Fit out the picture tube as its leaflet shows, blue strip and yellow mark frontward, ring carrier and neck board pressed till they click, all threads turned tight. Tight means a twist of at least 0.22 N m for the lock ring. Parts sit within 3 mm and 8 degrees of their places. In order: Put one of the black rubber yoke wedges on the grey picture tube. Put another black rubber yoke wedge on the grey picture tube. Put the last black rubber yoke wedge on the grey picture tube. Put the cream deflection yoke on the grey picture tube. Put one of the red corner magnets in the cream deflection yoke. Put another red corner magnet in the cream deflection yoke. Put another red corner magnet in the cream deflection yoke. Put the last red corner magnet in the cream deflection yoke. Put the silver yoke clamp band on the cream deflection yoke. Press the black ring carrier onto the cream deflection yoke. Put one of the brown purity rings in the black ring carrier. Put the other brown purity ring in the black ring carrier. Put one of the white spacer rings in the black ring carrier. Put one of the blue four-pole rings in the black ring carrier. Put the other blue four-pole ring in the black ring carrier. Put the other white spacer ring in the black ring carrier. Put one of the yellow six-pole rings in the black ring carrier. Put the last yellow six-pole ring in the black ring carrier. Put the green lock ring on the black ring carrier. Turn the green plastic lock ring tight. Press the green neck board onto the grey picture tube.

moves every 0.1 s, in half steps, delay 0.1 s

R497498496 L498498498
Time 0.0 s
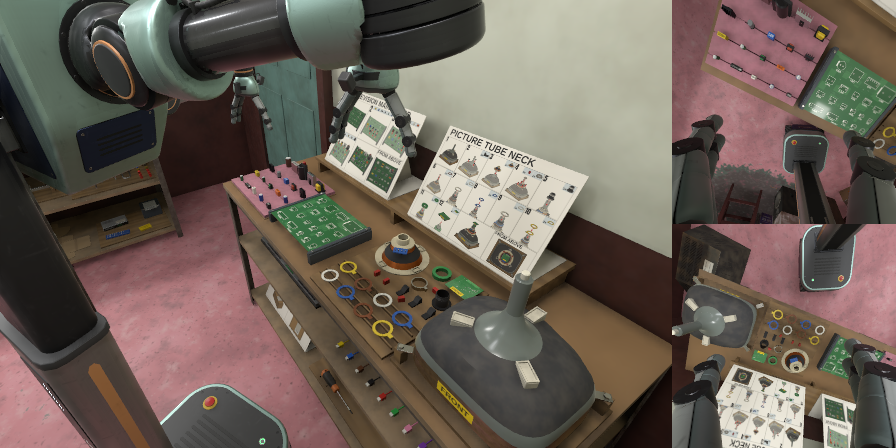C534 R511568416500600500417500555126t500425646i512574647m488574647e512506336 L425607563500600500583500445126t500575645i512426647m488426647e382565498

B504500495
B513500482
B525500465
L503502504 B537499449
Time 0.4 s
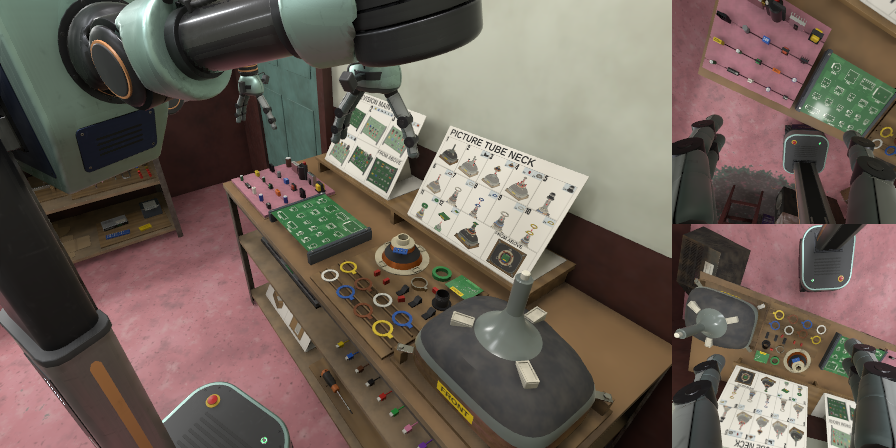C534 R514567413500600500420500560126t500425646i512574647m488574647e511505334 L436606564500600500580500440126t500575645i512426647m488426647e390564502

B545498439
B550497432
B550498432
B546498436
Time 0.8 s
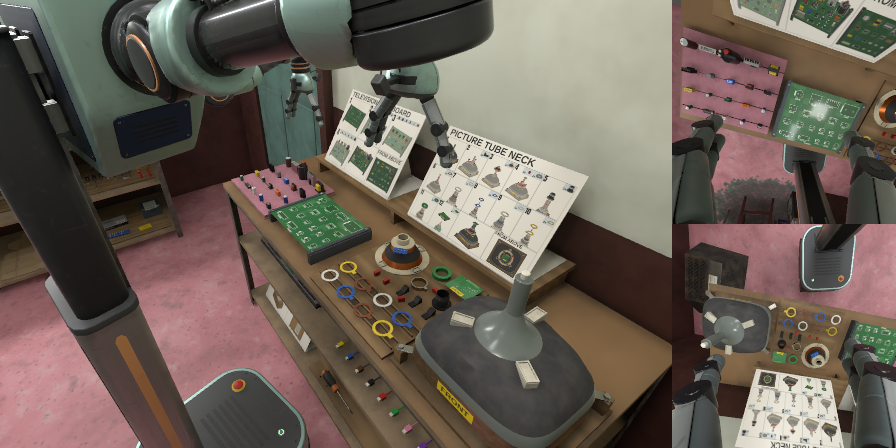C534 R528568406500600500430500572126t500425646i512574647m488574647e511505329 L475608568500600500570500428126t500575645i512426647m488426647e414564512

B539498445
B528499461
B515500478
hold
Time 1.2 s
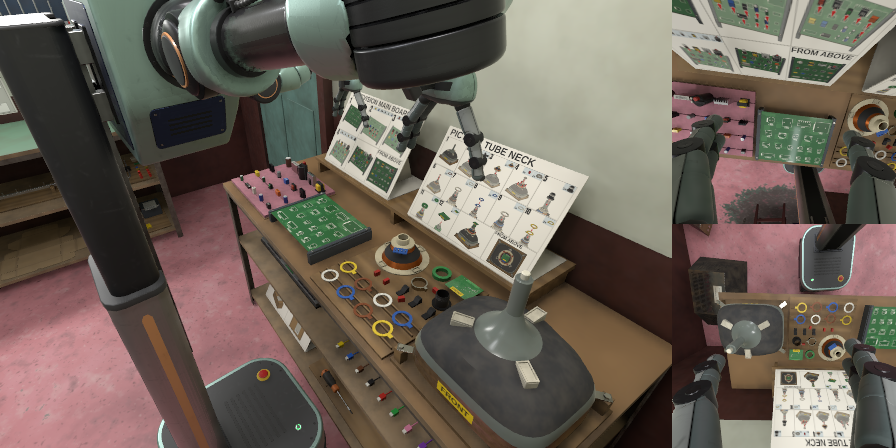C534 R538568398499600500441500581126t500425646i512574647m488574647e509506323 L508607565499600500559501419126t500575645i512426647m488426647e442565519

hold
hold
hold
hold
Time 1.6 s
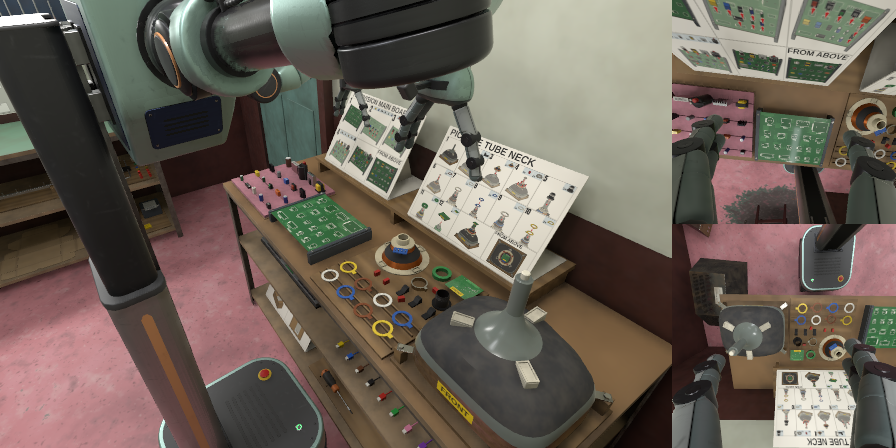C534 R536567396500600500442500581126t500425646i512574647m488574647e509506322 L507607564500600500558500419126t500575645i512426647m488426647e444565519

hold
hold
hold
hold
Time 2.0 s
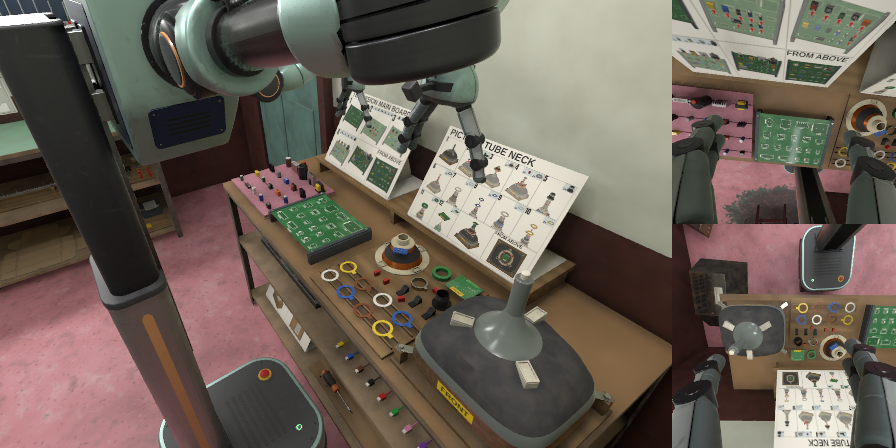C534 R537568397500600500442500581126t500425646i512574647m488574647e509506322 L508607564500600500558500419126t500575645i512426647m488426647e444565519

hold
hold
hold
R498500500
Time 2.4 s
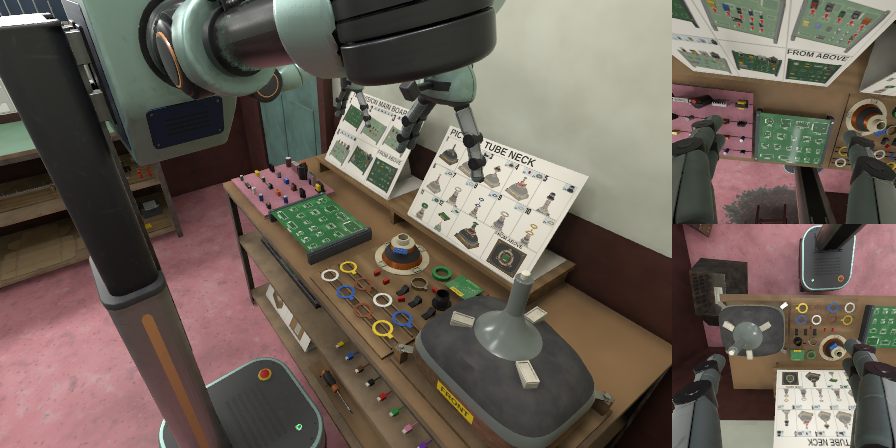C534 R537568397500600500442500581126t500425646i512574647m488574647e509506322 L508607564500600500558500419126t500575645i512426647m488426647e444565519

R496502501502502502500
R494502503505504503500
R495504507507504503500
R497508507507504503500
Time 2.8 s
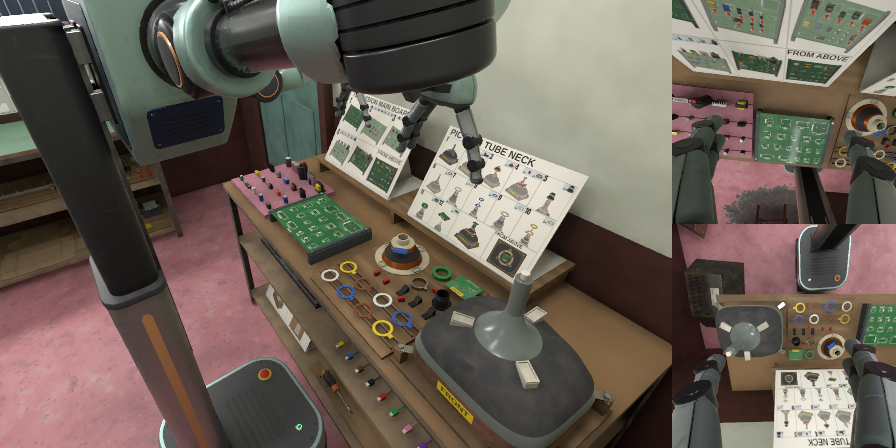C534 R537568398498600502443497582126t500425646i512574647m488574647e509507322 L508607564500600500558500419126t500575645i512426647m488426647e444565519

R497510509509504505500
R498510512509506507500e502524502
R498512512511508508500e505510503
R496512515511508508500e504518499
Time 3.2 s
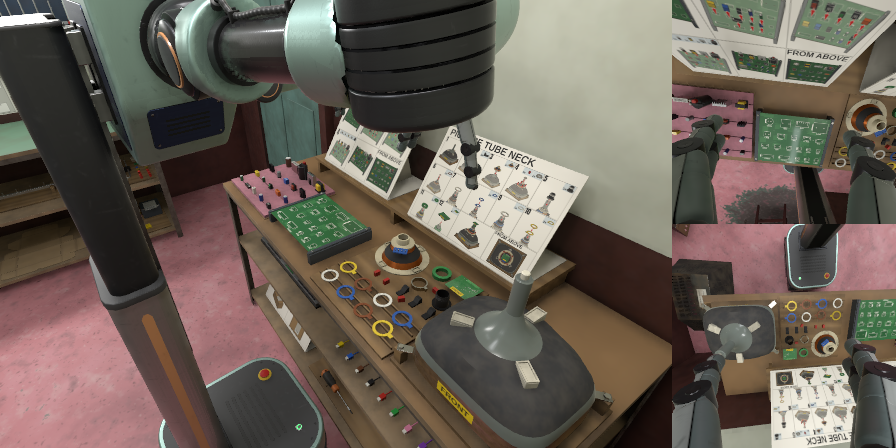C534 R537571400494599508447490584126t500425646i512574647m488574647e510513322 L508607564500600500558500419126t500575645i512426647m488426647e444565519

R495514519514508510500e504538499
R497516519514510510500e504538499
R497520521516512512500e507544503
R498520523516512514500e502550500
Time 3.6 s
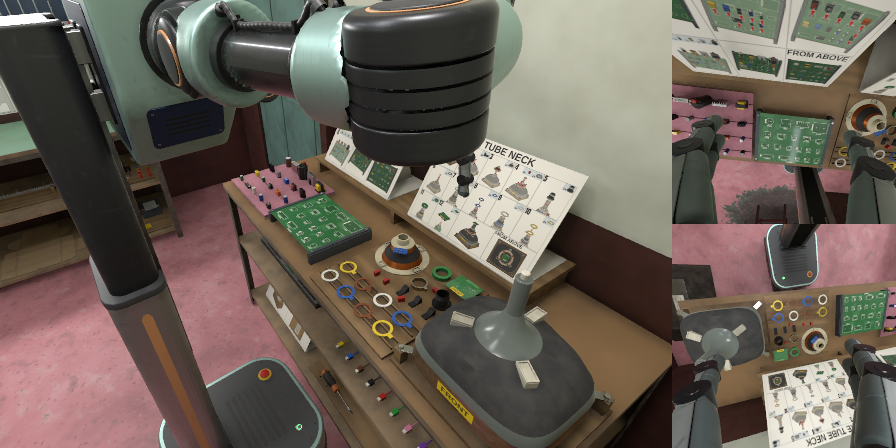C534 R537574405488597519454478586126t500425646i512574647m488574647e511519322 L508607564500600500558500419126t500575645i512426647m488426647e444565519

R498522523516514514500e501552504
R496522525517514516500e501556504
R494524527519514517500e496556503
R495526529519516519500
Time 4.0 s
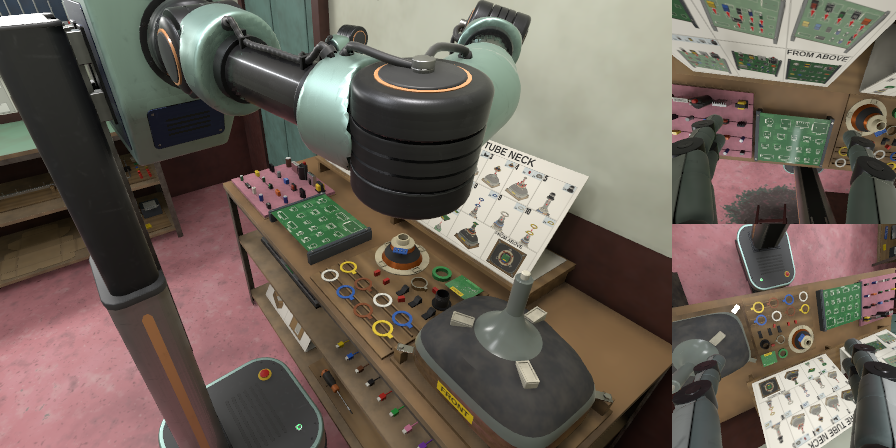C534 R537579411479592532465462586126t500425646i512574647m488574647e511529322 L508607564500600500558500419126t500575645i512426647m488426647e444565519

R495526529519518519500
R495526531519518519500
R493530532520520521500
R491532534520520525500
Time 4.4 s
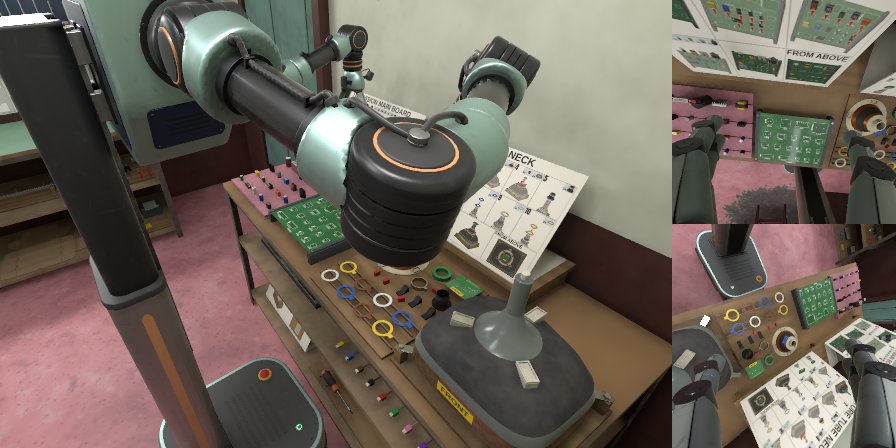C534 R537586418471583548483446583126t500425646i512574647m488574647e510541324 L508607564500600500558500419126t500575645i512426647m488426647e444565519

R491532534520520525500
R492534538520522527500
R490536538519524529500
R488538540519524531500
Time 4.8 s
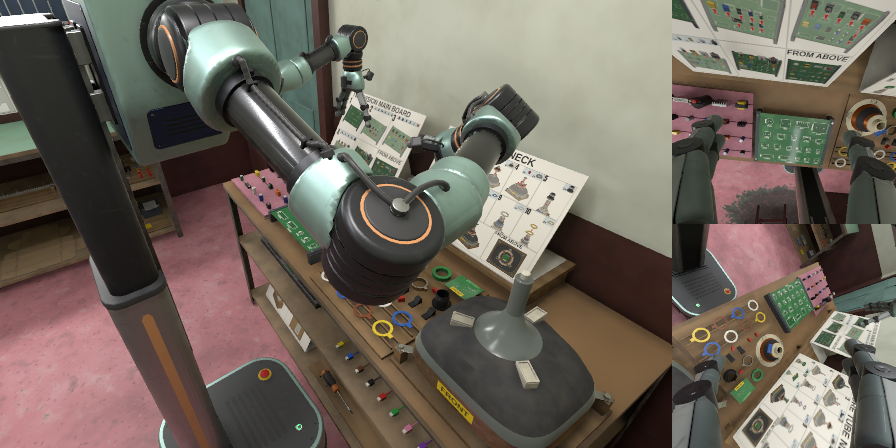C534 R536593426465569564508434575126t500425646i512574647m488574647e505557327 L508607564500600500558500419126t500575645i512426647m488426647e444565519

R486540541519524533500
R484542541520524535500
R482542541520524535500
R481544546518526538500
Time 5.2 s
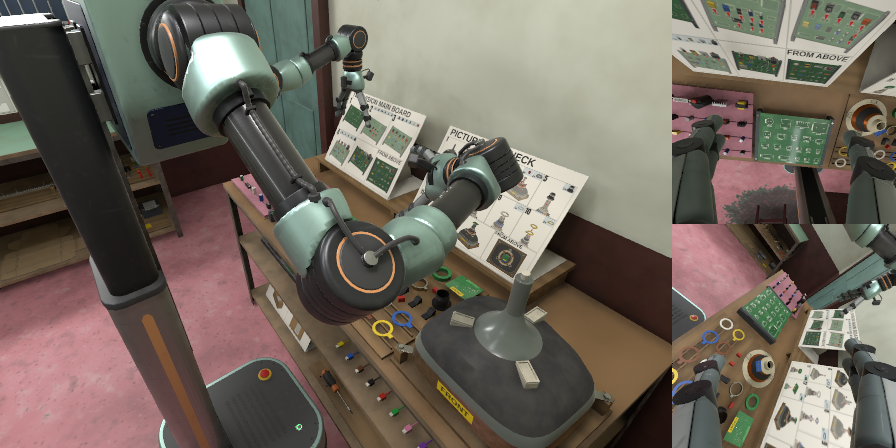C534 R533601435463549579537430561126t500425646i512574647m488574647e498572333 L508607564500600500558500419126t500575645i512426647m488426647e444565519

R479544546518528540500
R480546550519530544500
R485546549522534547500
R496550549525546557500
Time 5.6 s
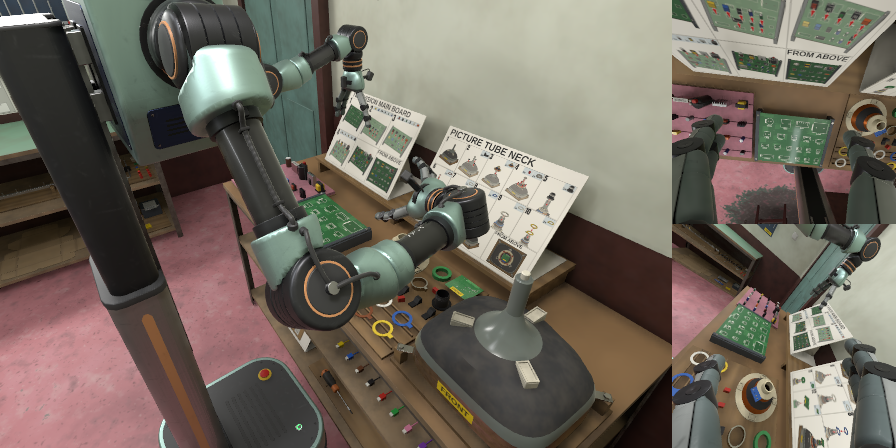C534 R530611445469526591568439541126t500425646i512574647m488574647e486586342 L508607564500600500558500419126t500575645i512426647m488426647e444565519

R518554540528560564500
R543562517529572568500
R561562488524572561500
R569564461517570554500
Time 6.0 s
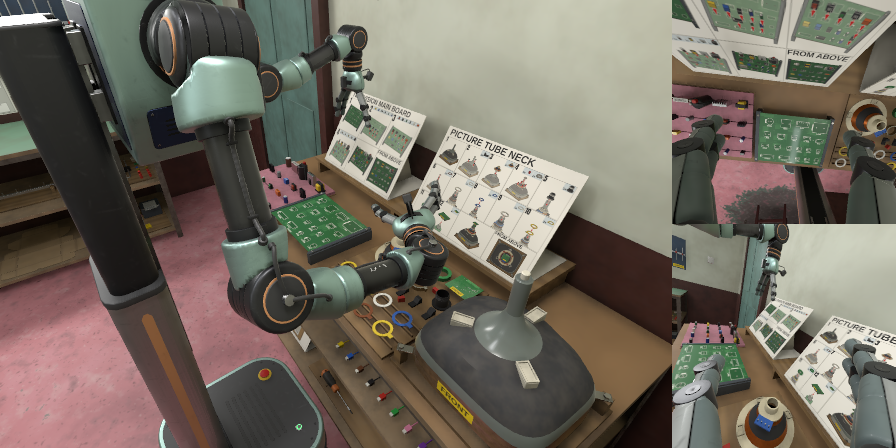C534 R536622452506500600597475494126t500425646i512574647m488574647e471596352 L508607565500600500558500419126t500575645i512426647m488426647e444565519

R568562441511566545500
R562554431505560534500
R555548424500554528500
R549540423498548525500
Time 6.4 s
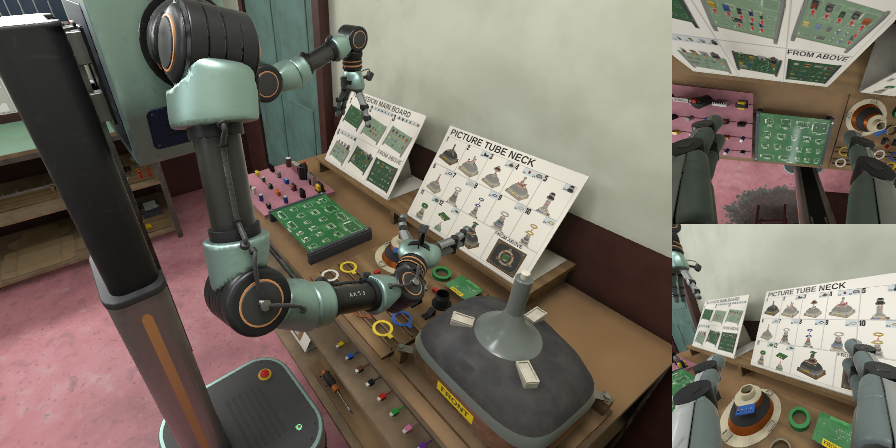C534 R551635440549501587587506451126t500425646i512574647m488574647e462597352 L508607564500600500558500419126t500575645i512426647m488426647e444565519

R541532425495540519500
R533524430495534517500
R528518435492530515500
R519514442492526513500
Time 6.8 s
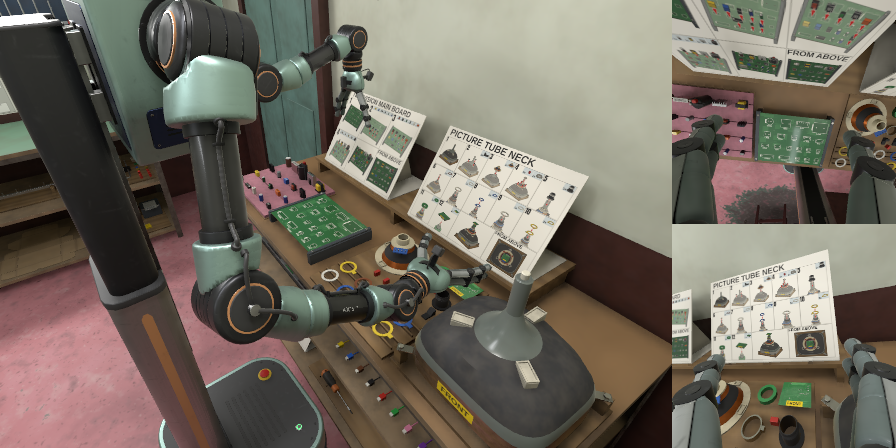C534 R560643424570513570568516429126t500425646i512574647m488574647e460595348 L508607564500600500558500419126t500575645i512426647m488426647e444565519

R512514449492520513500
R507516456490516516500
R502516461491512518500
R493518467491508520500
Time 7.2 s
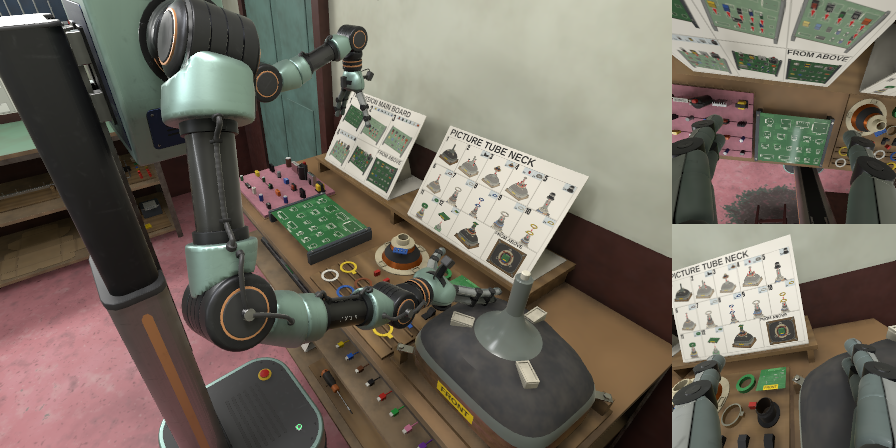C534 R563646413577527558556518419126t500425646i512574647m488569648e460592341 L508607565500600500558500419126t500575645i512426647m488426647e444565519

R483528468492506524500m500506498
R475538470493504530500m500511496
R465548473493500533500m500515495
R454560477492498540500m500519493
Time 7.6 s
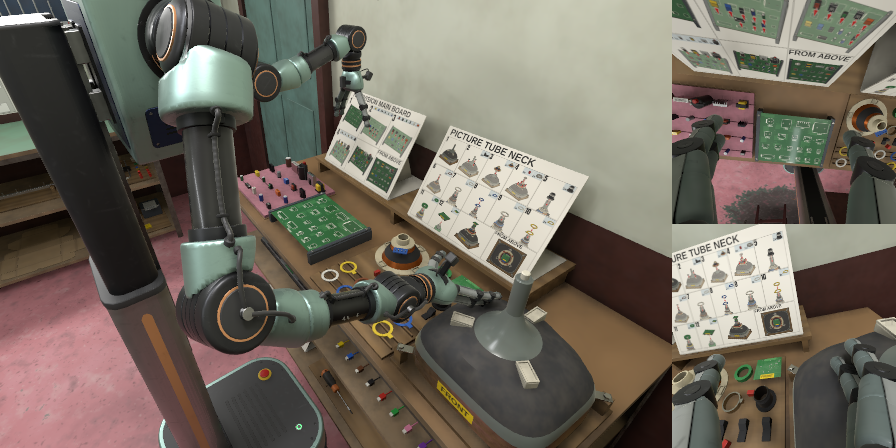C534 R562646411574536557555517418125t500425646i512574647m488561651e461589337 L507607565500600500558500419126t500575645i512426647m488426647e444565519

R439570483493492548500m500522492
R427580497493484556500m500525491
R433574513490478552500m500539487
R447570523487476547500m500546483
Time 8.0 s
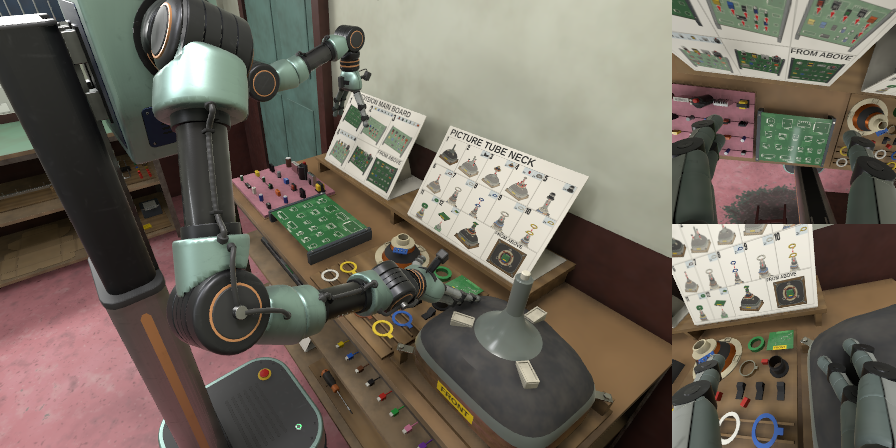C534 R551652415558554561561520424118t500425646i512571648m488548653e461587335 L506607566500600500558500419126t500575645i512426647m488426647e444564519

R466562526486478537500i500508498m500548480
R480552527480480527500i500513496m500546478
R494540525475482520500i500511496m500543477
R503534520472486515500i500508496m500538476
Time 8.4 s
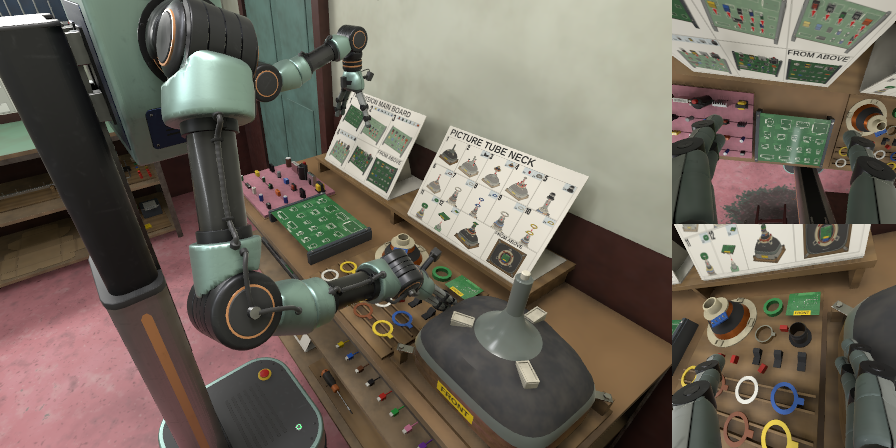C534 R543662423535572559569522431126t500425646i512573647m488570649e462592342 L508607565500600500558500419126t500575645i512426647m488426647e445565519

R510530515469490511500i500502499m500534478
R518526509469494509500i500498501m500530479
R523520506467498509500i500496501m500527481
R525514504469502509500i500497501m500525482
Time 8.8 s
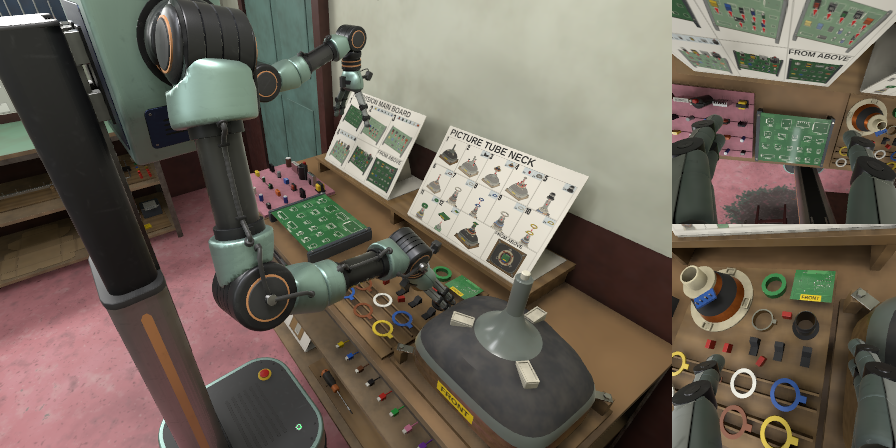C534 R543668428525586545572514432126t500425645i512576646m488580644e465598355 L507607565500600500558500419126t500575645i512426647m488426647e444565519

R523510504469506509500m500524484
R521504503471510509500m500523485
R519496505473514508500m500521486
R516490510475518510500m500520487
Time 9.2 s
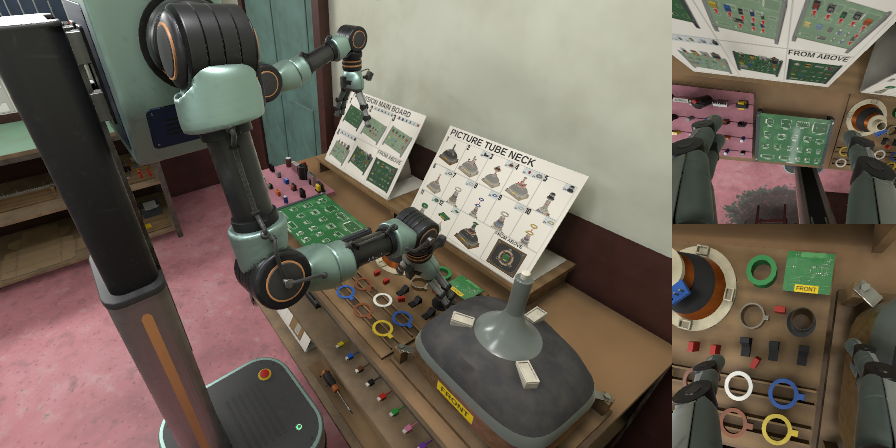C534 R545670430519595525567506426126t500425645i512574646m488581643e469601369 L508607565500600500558500419126t500575645i512426647m488426647e444565519

R506484513476522512500m500518489
R499482518478526512500m500515491
R494480523480528513500m500509494
R490480528484528513500m500501499
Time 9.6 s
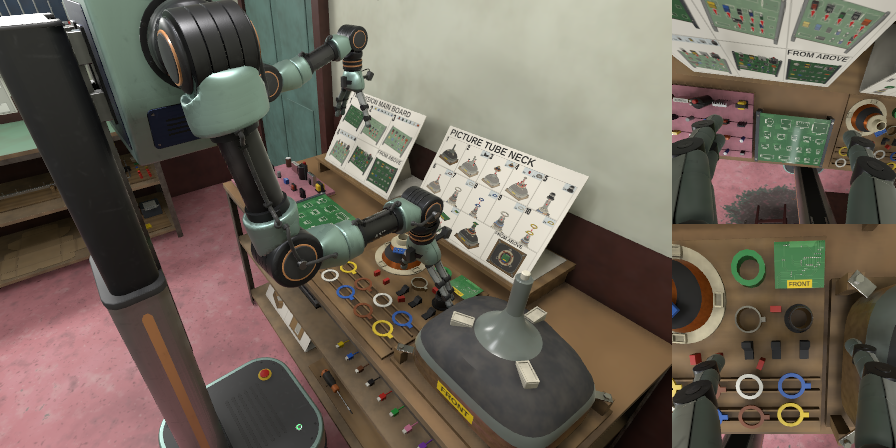C534 R546667434512599508554500416126t500425645i512574647m488595635e473602382 L508607564500600500558500419126t500575645i512426647m488426647e444565519

R485478531486528512500m500484509
R483478531488528512500m500481511
R482480527489524510500m500483509
R484480525491522507500
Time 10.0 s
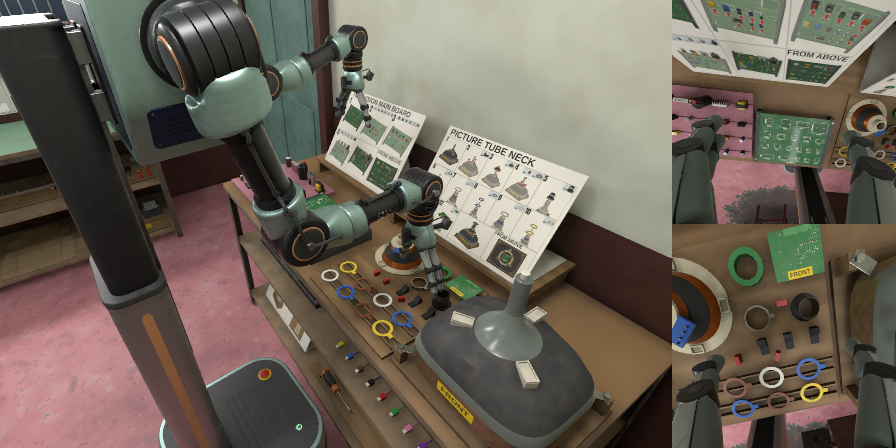C534 R543663440504600497536496407126t500425645i512574647m488581643e475600394 L508607565500600500558500419126t500575645i512426647m488426647e444565519

R483482523491520507500
R485482521493518507500
R487484518495514505500
R488486514495512505500
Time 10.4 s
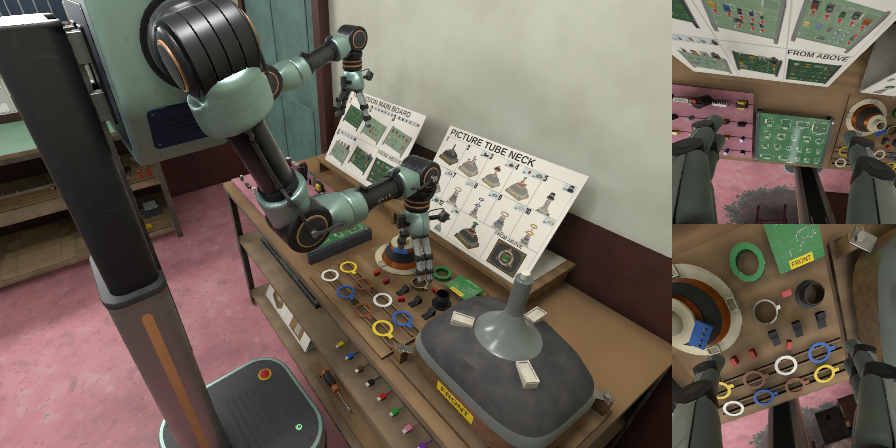C534 R539660444498600491523492403126t500425646i512574647m488575646e477599402 L508607565500600500558500419126t500575645i512426647m488426647e444565519

R488486514495510505500
R491490509496508503500
R493492507498506500500
R494494503498504500500
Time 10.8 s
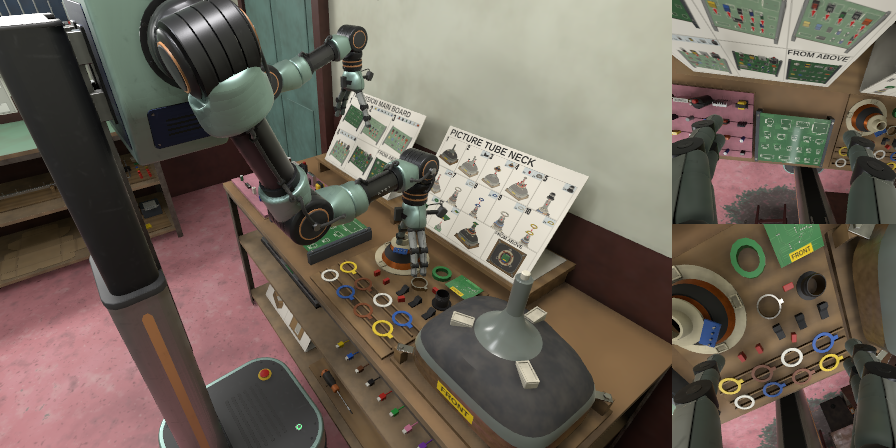C534 R537658447495599488517489402126t500425646i512574647m488575646e477597406 L508607565500600500558500419126t500575645i512426647m488426647e444565519

hold
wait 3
R498496498
hold
hold
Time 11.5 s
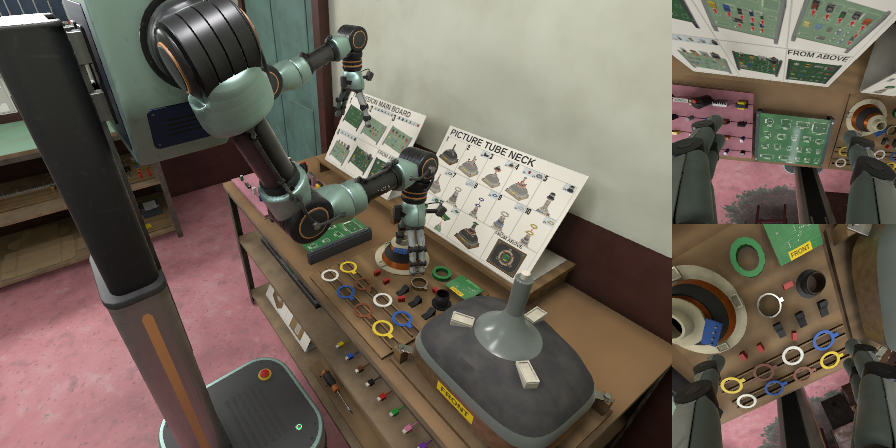C534 R537657448494599487516488402126t500425646i512574647m488575646e477597406 L508607565500600500558500419126t500575645i512426647m488426647e444565519

hold
R498518498t500507500i500493500m500492500
R497540496t500512500i500488500m500487500
R499562496500502502500t500511500i500489500m500488500
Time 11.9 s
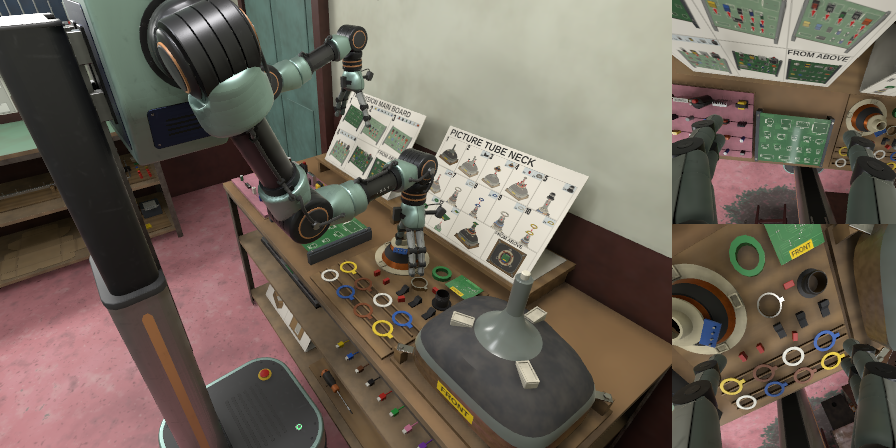C534 R537661447494599487516488402118t500432646i512567647m488567647e477597406 L508607565500600500558500419126t500575645i512426647m488426647e444565519

R500574498t500509500i500489500m500489500
R498566498t500507500i500489500m500488500
R498546500t500505500i500489500m500488500
R498524500t500505500i500489500m500488500
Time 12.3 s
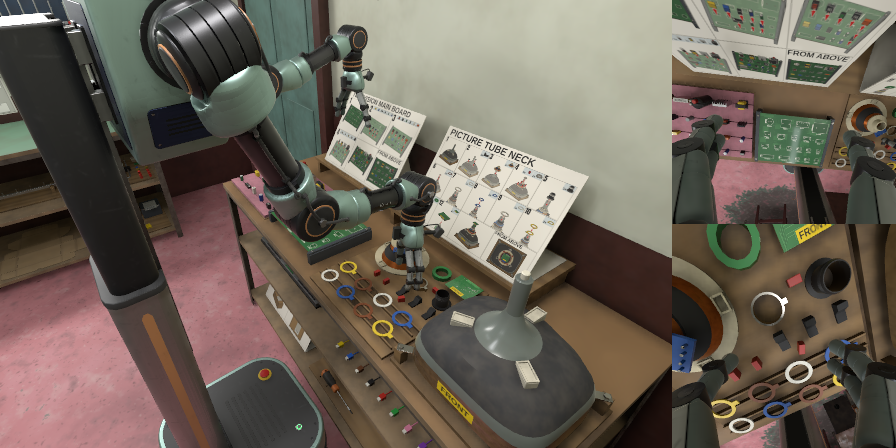C534 R537674447493599487515488402096t500441646i512555647m488554647e480596407 L508607565500600500558500419126t500575645i512426647m488426647e444565519

Rt500507500i500489500m500488500
Rt500508499i500489500m500488500
Rt500509499i500489500m500488500
Rt500509500i500488500m500488500
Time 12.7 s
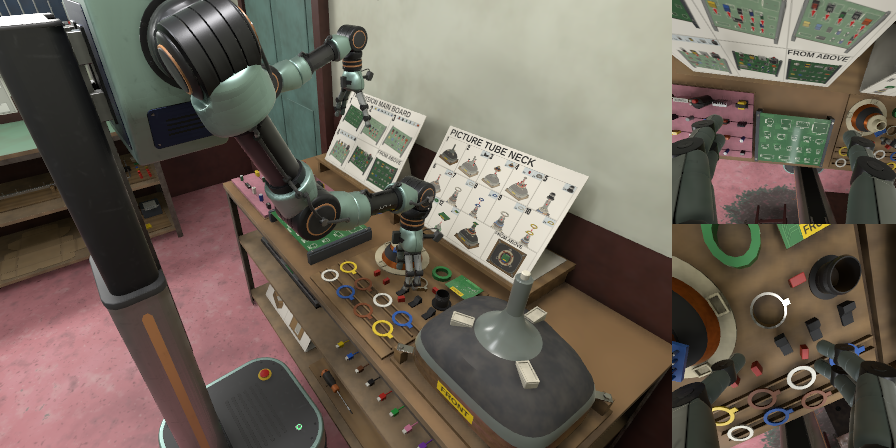C534 R537676447493599487515488402074t500450646i512542647m488540647e480596407 L508607565500600500558500419126t500575645i512426647m488426647e444565519

R500498498t500509500i500488500m500488500
Rt500509500i500488500m500488500
Rt500511500i500487500m500488500
Rt500512500i500493500m500495500
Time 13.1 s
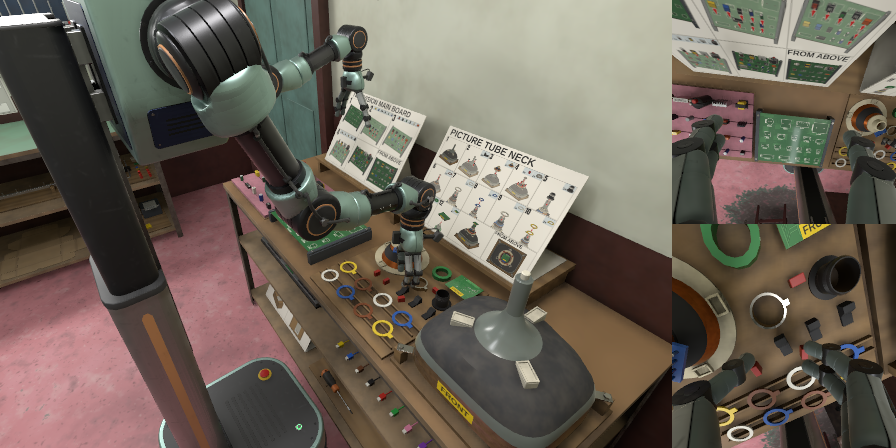C534 R537676447493599487515488402049t500460646i512528647m488526647e480596407 L508607565500600500558500419126t500575645i512426647m488426647e444565519

Rt500512500i500494500m500495500
Rt500512500i500496500
Rt500502499i500497499m500497499
Rt500509497i500491497m500492497
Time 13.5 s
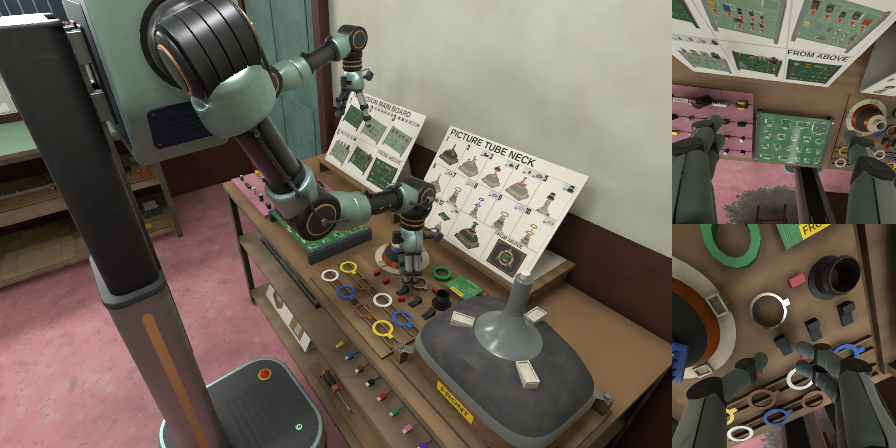C534 R537676447493599487515488402028t500475646i512520647m488520647e480596407 L508607565500600500558500419126t500575645i512426647m488426647e444565519

Rt500505500i500499500m500499500
R498514498t500507499i500496499m500496499
R496534499500502498500t500498501i500503501m500504501
R496542499t500500501m500503501
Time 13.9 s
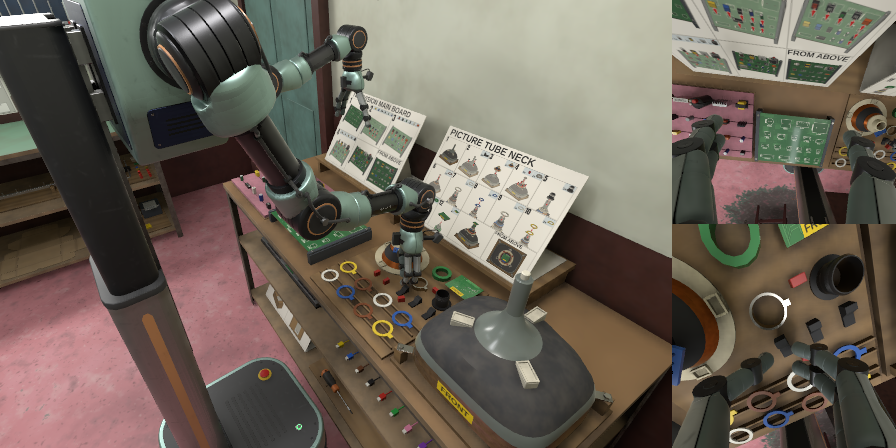C534 R537678447493599487515488402018t500481644i512516646m488516645e481596407 L508607565500600500558500419126t500575645i512426647m488426647e444565519

R498534500500502500500
R498522498
hold
hold
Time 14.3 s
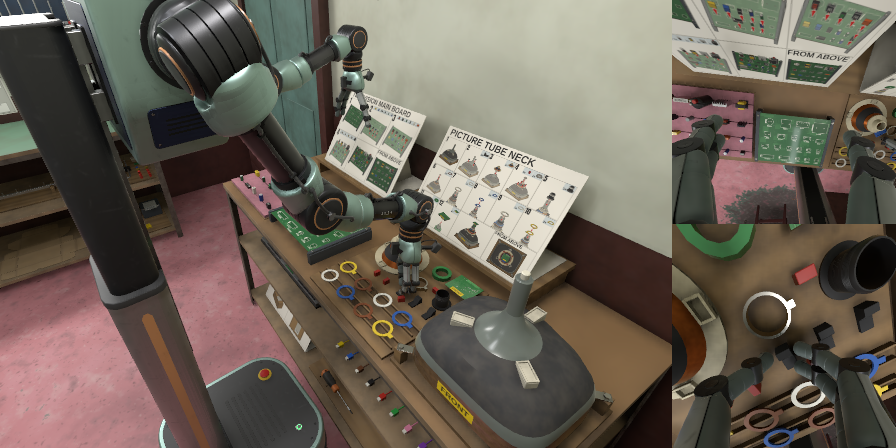C534 R536685447493599487514488402021t500480645i512518646m488519647e484594409 L508607565500600500558500419126t500575645i512426647m488426647e444565519

Rt500502500i500499500m500498500
Rt500505500i500496500m500495500
Rt500505500
Rt500505500i500496500m500495500
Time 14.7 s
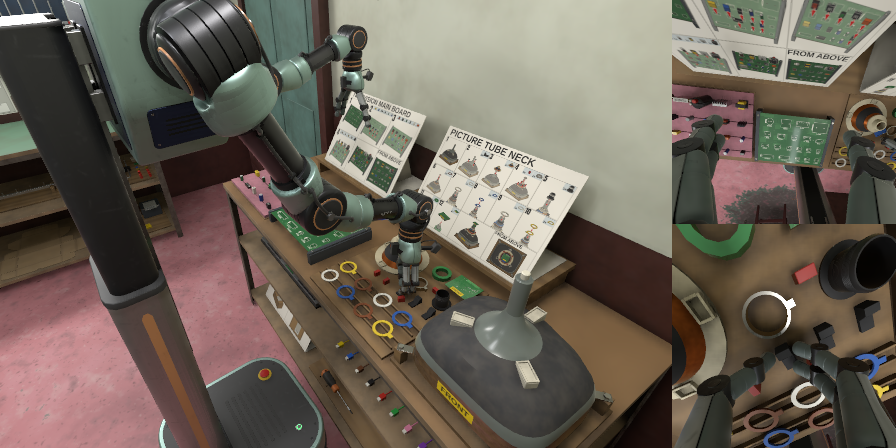C534 R536685447493599487514488402016t500483645i512516646m488516647e483594409 L508607565500600500558500419126t500575645i512426647m488426647e444565519

Rt500505500i500496500m500495500
Rt500503500i500496500m500495500
Rt500499500i500501500m500495500
Rm500495500
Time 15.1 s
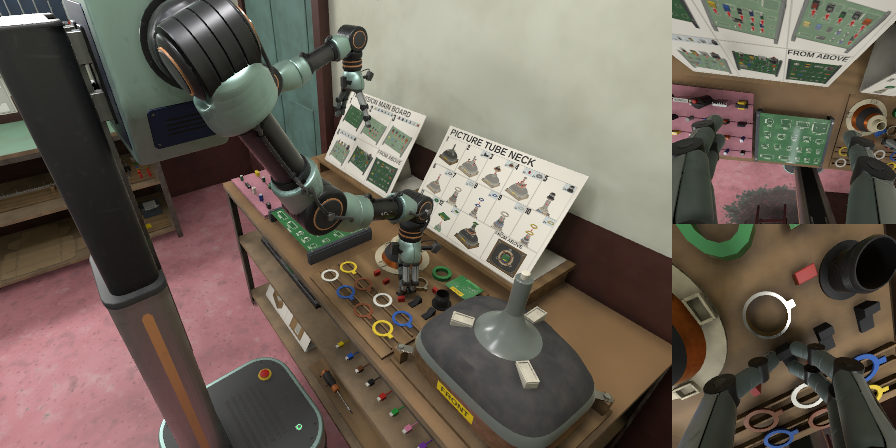C534 R536685447493599487514488402009t500486646i512514647m488510647e483594409 L508607565500600500558500419126t500575645i512426647m488426647e444565519

Rm500495500
Rt500504499i500497499m500499499
Rt500507498i500495499m500498498
hold
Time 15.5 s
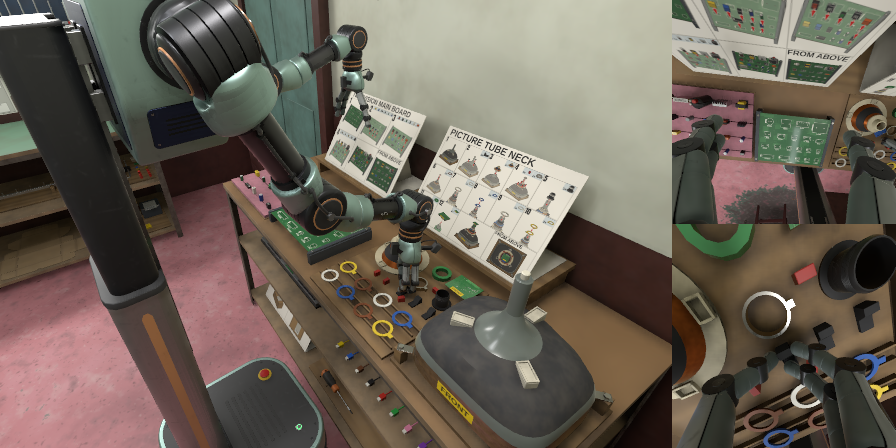C534 R536685447493599487514488402007t500486646i512515647m488507646e483594409 L508607565500600500558500419126t500575645i512426647m488426647e444565519

Ri500495499
hold
Rt500503499i500494498
hold
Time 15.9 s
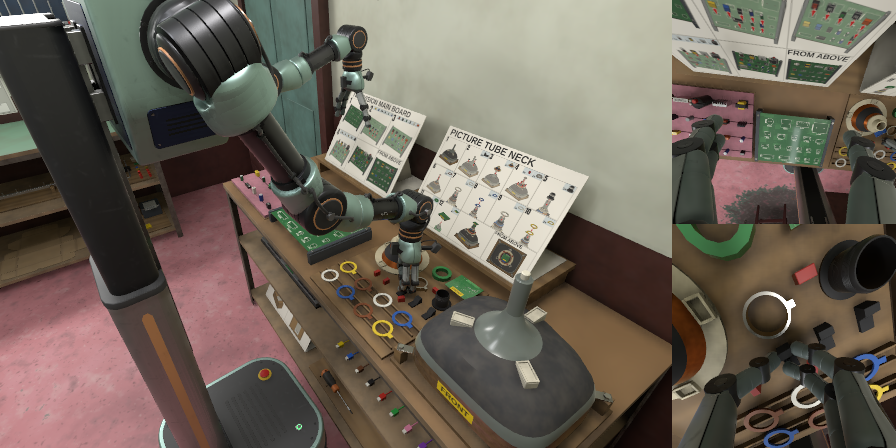C534 R536685447493599487514488402005t500488645i512515647m488505645e483594409 L508607565500600500558500419126t500575645i512426647m488426647e444565519

R498488500
R498472500
R499460496500496500500
R501456492500492500500
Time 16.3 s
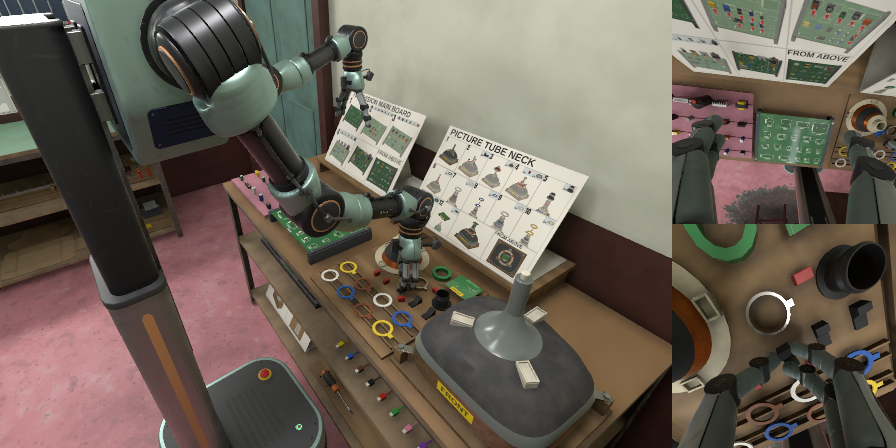C534 R536681448493599487514488402005t500488646i512515647m488505645e482595408 L508607565500600500558500419126t500575645i512426647m488426647e444565519

R504452475500474502500
R511446454501450504500
R516440433501430506500
R518436422499420508500
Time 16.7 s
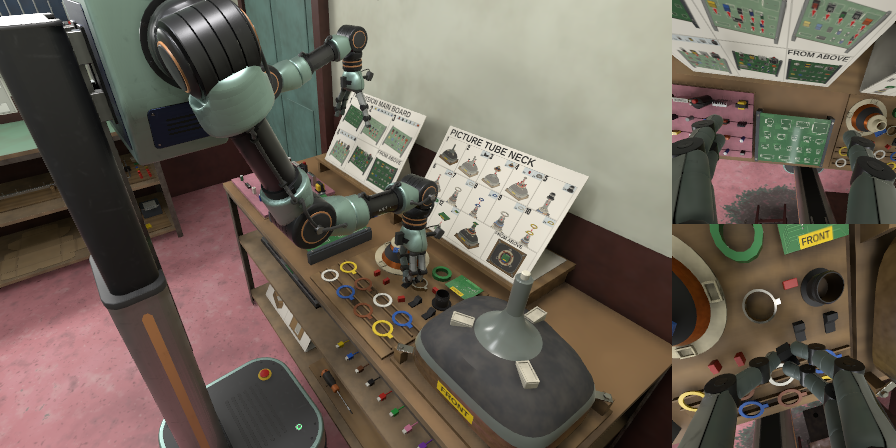C534 R538671441495599486539489408005t500488646i512515647m488505645e478598403 L508607565500600500558500419126t500575645i512426647m488426647e444565519

R521432416497414509500
R521432414497410509500
R519434416495412509500
R519436414495414507500
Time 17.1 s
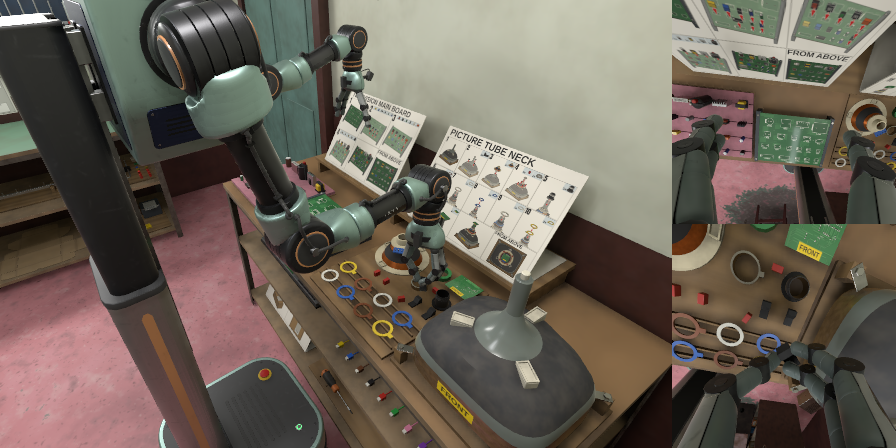C534 R543657424499599484585492448005t500488646i512515647m488505645e477600389 L508607564500600500558500419126t500575645i512426647m488426647e444565519

R520438410493412505500
R518446408493414505500
R519450404493412505500
R519456402492414503500
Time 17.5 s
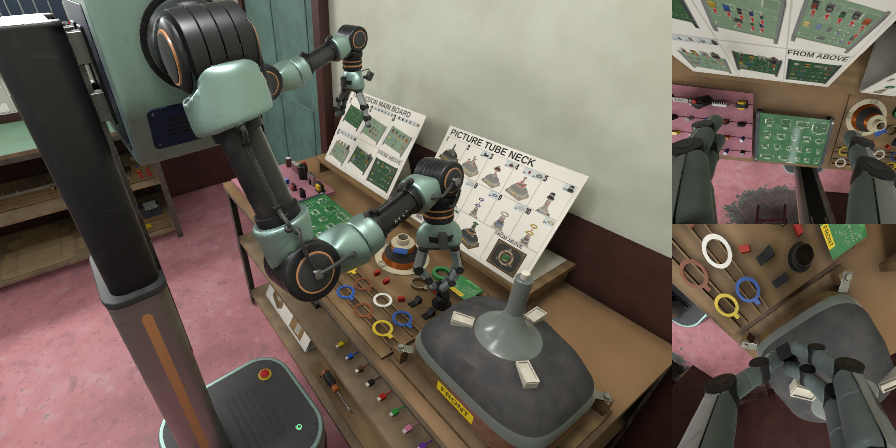C534 R547645405507598481599495509005t500488646i512515647m488505645e480599370 L508607565500600500558500419126t500575645i512426647m488426647e444565519

R516464412492424501500
R513474427494438501500
R509492452496458501500
R502512477498480500500
